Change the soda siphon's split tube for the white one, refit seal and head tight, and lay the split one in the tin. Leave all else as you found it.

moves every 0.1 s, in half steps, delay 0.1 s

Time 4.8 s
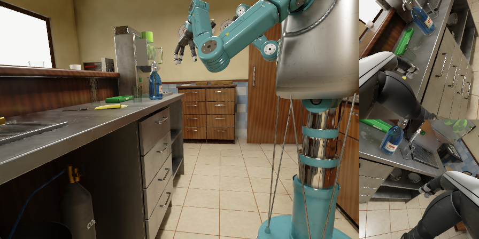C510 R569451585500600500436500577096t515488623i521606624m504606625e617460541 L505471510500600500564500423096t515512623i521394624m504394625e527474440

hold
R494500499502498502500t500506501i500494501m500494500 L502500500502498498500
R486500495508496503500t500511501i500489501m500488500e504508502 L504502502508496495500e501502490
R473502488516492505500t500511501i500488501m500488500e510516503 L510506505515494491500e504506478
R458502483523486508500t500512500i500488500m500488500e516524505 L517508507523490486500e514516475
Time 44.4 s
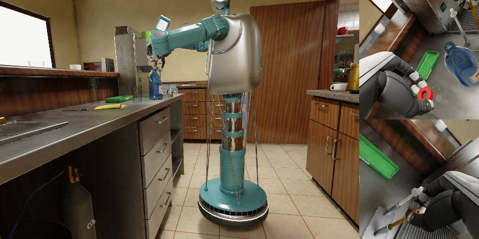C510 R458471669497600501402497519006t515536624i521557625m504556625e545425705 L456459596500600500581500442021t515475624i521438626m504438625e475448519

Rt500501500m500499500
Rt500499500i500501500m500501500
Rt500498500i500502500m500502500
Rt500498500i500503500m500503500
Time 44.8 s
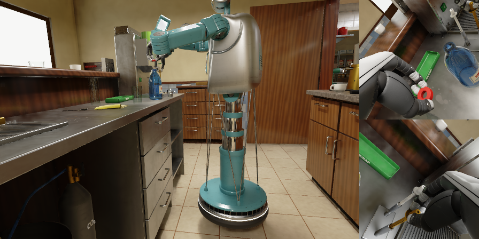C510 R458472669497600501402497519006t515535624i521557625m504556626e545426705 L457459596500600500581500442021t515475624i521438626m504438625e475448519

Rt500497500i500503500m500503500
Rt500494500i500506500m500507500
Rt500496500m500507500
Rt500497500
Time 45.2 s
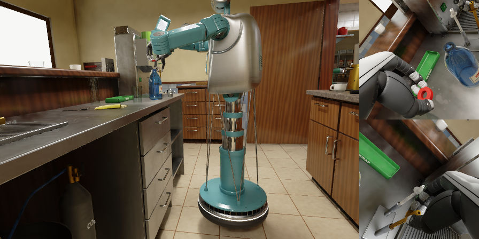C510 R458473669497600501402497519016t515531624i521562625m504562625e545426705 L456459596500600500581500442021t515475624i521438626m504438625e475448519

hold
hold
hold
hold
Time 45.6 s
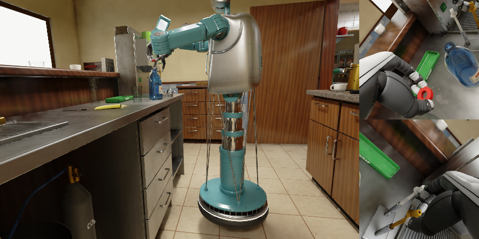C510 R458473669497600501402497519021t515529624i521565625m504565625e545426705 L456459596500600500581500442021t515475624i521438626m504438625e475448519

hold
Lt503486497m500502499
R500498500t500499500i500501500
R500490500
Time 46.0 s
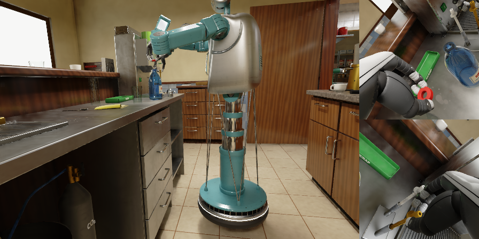C510 R458472669497600501402497519021t515529624i521565625m504565625e545426705 L457459596500600500581500442021t516475625i521438626m504439625e475448519

R498478500
R492468501
R482464500
R466464501
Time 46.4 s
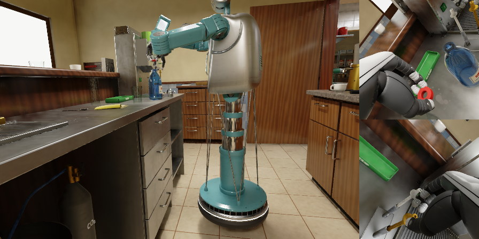C510 R457467669497600501402497519022t515528624i521565625m504565625e544423703 L457459596500600500581500442021t516475625i521438626m504439625e475448519

R452466500
R446478501
R448488502
R460494501
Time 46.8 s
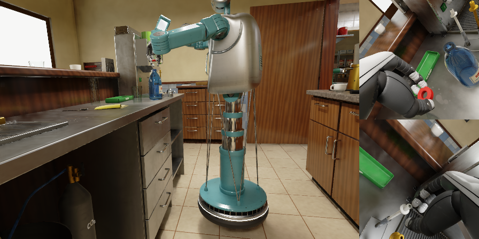C510 R447462669497600500402497519022t515528624i521565625m504565625e537421696 L456459596500600500581500442021t516475625i521438626m504439625e475448519

R474498500
R488500501
R496500500
hold
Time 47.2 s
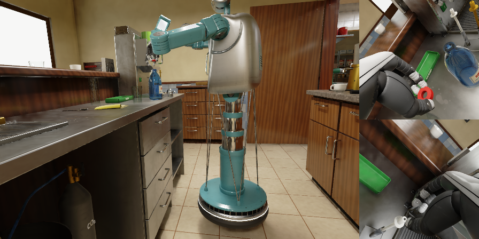C510 R442461669497600501402497519022t515528624i521565625m504565625e535421693 L457459596500600500581500442021t516475625i521438626m504439625e475448519

R500500500
R500502500t500501500m500499500
R500506500t500503500i500499500
R500514500t500501500
R500522500
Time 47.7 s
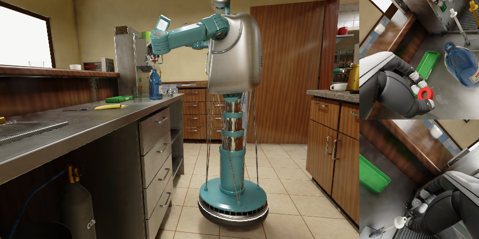C510 R442461669497600501402497519021t515529624i521565625m504565625e535422693 L457459596500600500581500442021t516475625i521438626m504439625e475448519

R498530500
R498534500e502510502
R500534500 Lt501486497m500501500
R500528500
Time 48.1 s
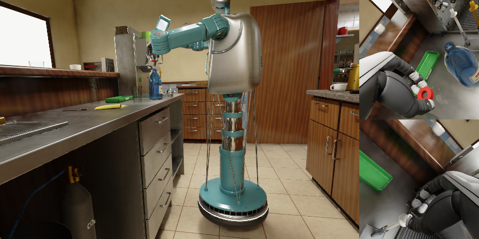C510 R442467669497600501402497519020t515529624i521565625m504564625e535424693 L456459596500600500581500442021t516475625i521438626m504439625e475448519

R500520500
R500510500
R500506500
hold
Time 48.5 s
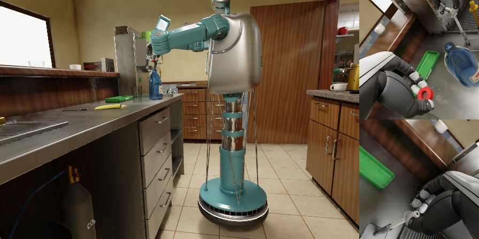C510 R442472669497600501402497519020t515529624i521565625m504564625e535426693 L456459596500600500581500442021t515475625i521438626m504438626e475448519

hold
Rt500503500i500497500m500496500
Rt500505500i500496500m500495500
Ri500496500m500495500
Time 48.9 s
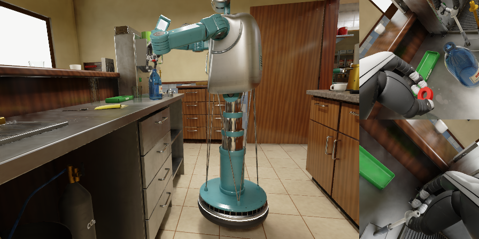C510 R442472669497600501402497519015t515532624i521562625m504561626e535426693 L456459596500600500581500442021t515475625i521438626m504438626e475448519

Rt500505500i500496500m500494500
Rt500504500i500496500m500494500
Rt500505500i500495500m500494500
Rt500500499i500495500m500499499
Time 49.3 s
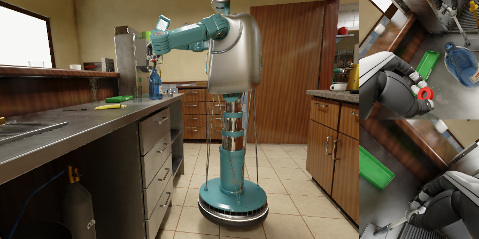C510 R442472669497600501402497519007t515536625i521558625m504556626e535426693 L456459596500600500581500442021t515475625i521438626m504438626e475448519

Rt500499500i500495500
Ri500495500
Rt500504499i500499499m501498499
Rt500505499
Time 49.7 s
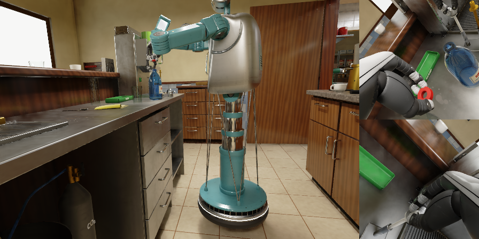C510 R442472669497600501402497519005t515534625i522553626m504556625e535426693 L457459596500600500581500442021t515475625i521438626m504438626e475448519

Rm500497500
hold
hold
Rm500498499
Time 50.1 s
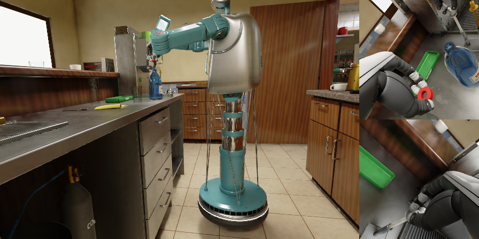C510 R442472669497600501402497519004t515536625i522555625m504555626e535426693 L457459596500600500581500442021t515475625i521438626m504438626e475448519

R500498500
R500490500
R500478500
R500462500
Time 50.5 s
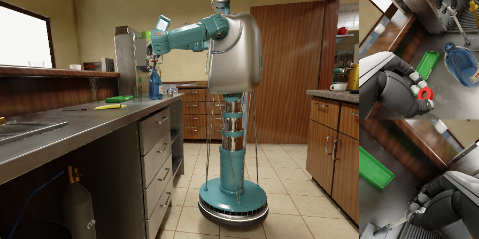C510 R442471669497600501402497519004t515536625i522555625m504555626e535426693 L456459596500600500581500442021t515475625i521438626m504438626e475448519

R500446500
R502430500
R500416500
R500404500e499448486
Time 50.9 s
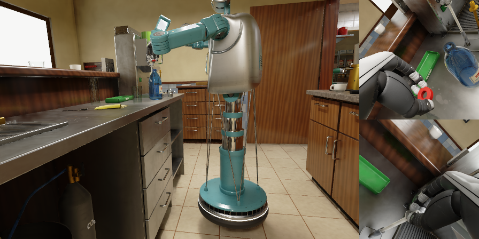C510 R442458669497600501402497519004t515536625i522555625m504555626e535421693 L456459596500600500581500442021t515475625i521438626m504438626e475448519

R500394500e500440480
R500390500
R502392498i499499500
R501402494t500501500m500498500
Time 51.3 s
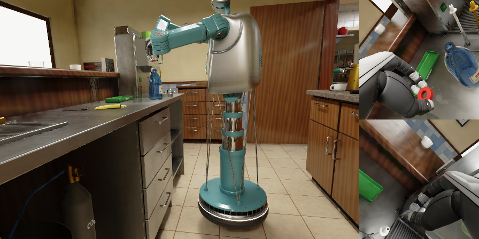C510 R442436669497600501402497519000t515539624i521554625m504553625e534410688 L457459596500600500581500442021t515475625i521438626m504438626e475448519

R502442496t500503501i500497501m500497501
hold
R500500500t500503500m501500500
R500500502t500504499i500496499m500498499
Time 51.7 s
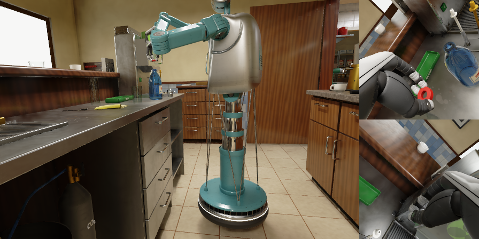C510 R442425669497600501402497519000t515540625i521552626m504551626e533403684 L457459596500600500581500442021t515475625i521438626m504438626e475448519

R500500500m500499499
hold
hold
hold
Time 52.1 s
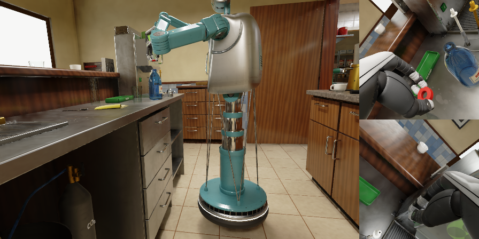C510 R442425669497600501402497519000t515541625i522551626m504550625e533403684 L456459596500600500581500442021t515475625i521438626m504438626e475448519

hold
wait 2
R500512500
R500528500t500500499i499500499m500502500
R500552502t500494500i500507501m500508501
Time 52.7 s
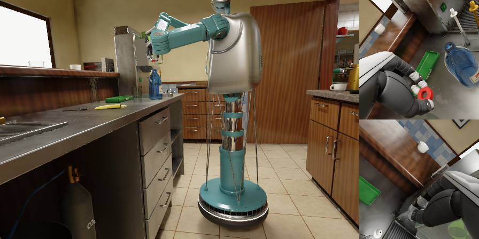C510 R442427668497600501402497519000t515541625i522551626m504550625e533404684 L457459596500600500581500442021t515475625i521438626m504438626e475448519

R500574504t500489500i500512500m500513501
R498592504t500489500i500515501m500513500
R498602502t500492500i500508499
R498598500e504546520
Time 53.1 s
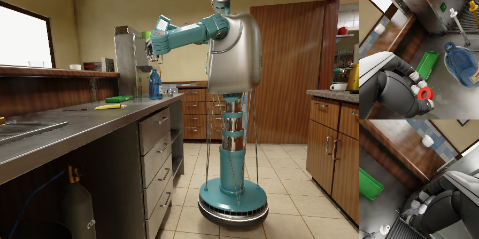C510 R442447669497600501402497519020t515530625i521565626m504564625e534415690 L457459596500600500581500442021t515475625i521438626m504438626e475448519

R500584502m500501500e508536517
R500560502
R500538502
R500518500
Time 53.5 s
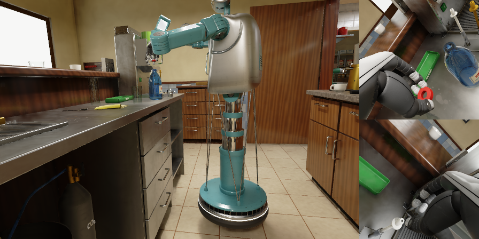C510 R442460669497600501402497519022t515528625i521565625m504566625e535420693 L457459596500600500581500442021t515475625i521438626m504438626e475448519

hold
R500500500
hold
R500502500t500501500
R500506500i500499500m500499500
R500512500
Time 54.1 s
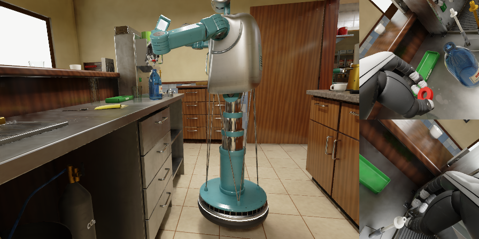C510 R442461669497600501402497519022t515529625i521565625m504565625e535422693 L457459596500600500581500442021t515475625i521438626m504438626e475448519

R498522502
R498530502500500502500
R500534502
R500534500
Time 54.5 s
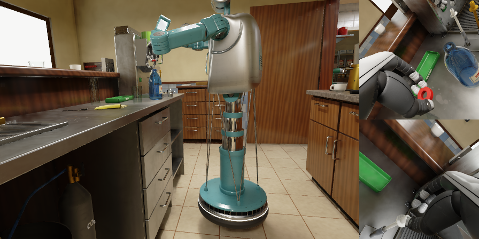C510 R442465670497600501402496519020t515529625i521564625m504565625e535424693 L456459596500600500581500442021t515475625i521438626m504438626e475448519

R500530500
R500520500
R500512500
R500508502
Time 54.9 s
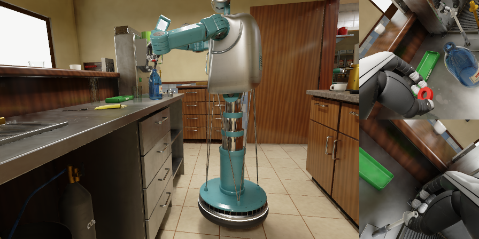C510 R442471670496600501402496519020t515529625i521564625m504565625e535427694 L456459596500600500581500442021t515475625i521438626m504438626e475448519

hold
hold
Rt500503500i500498500m500498500
Rt500506500i500495500m500495500
hold
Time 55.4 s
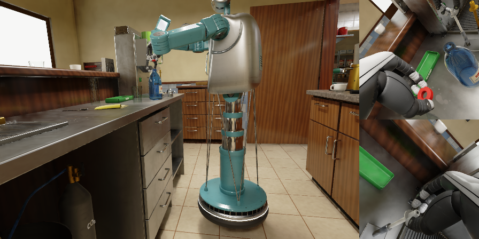C510 R442472670496600501402496519018t515531625i521563625m504564625e535428694 L457459596500600500581500442021t515475625i521438626m504438626e475448519

Rt500505500i500495500m500495500
Rt500505500i500495500m500495500
Rt500505500i500495500m500495500
Rt500500499i500499500m500495500
